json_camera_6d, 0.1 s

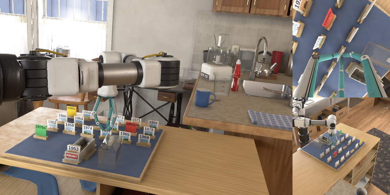R -172 130 1331, -7 96 26, -22 24 -94, 10, tips 0 -12 199, 9 6 200, -10 6 199. Base. Camera 561, 8 -96 -27
{"arm": {"position": [-0.172, 0.130, 1.331], "rotation": [0.973, 0.128, -0.195, -0.221, 0.242, -0.945], "gripper": 0.010, "thumb": [0.000, -0.012, 0.199], "index": [0.009, 0.006, 0.200], "middle": [-0.010, 0.006, 0.199]}, "base": [0.000, 0.000, 0.000]}

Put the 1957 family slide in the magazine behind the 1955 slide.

{"arm": {"position": [-0.172, 0.134, 1.332], "rotation": [0.973, 0.128, -0.195, -0.221, 0.243, -0.945], "gripper": 0.002, "thumb": [0.000, -0.008, 0.199], "index": [0.005, 0.003, 0.200], "middle": [-0.006, 0.004, 0.199]}, "base": [0.000, 0.000, 0.000]}
